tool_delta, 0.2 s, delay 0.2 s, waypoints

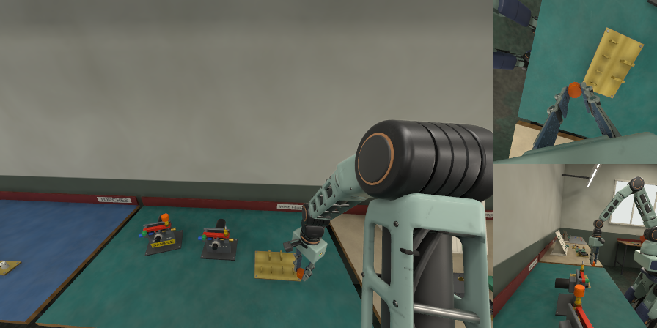R 211 641 384, 0 100 0, -54 0 84, 28. Base. Camera 769, 0 44 90, 100 0 0

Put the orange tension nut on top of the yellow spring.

R551568460500500490489 B500500500
